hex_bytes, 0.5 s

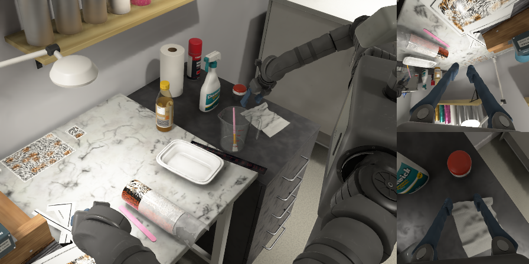R 288 993 1379, -18 91 38, 90 0 44, 56. L -194 760 563, -26 71 66, -96 -24 -12, 22. Camera 1047, 4 65 76, 100 -6 0

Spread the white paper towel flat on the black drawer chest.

79E7EF8B580A8007E48C2800800800800800800D26
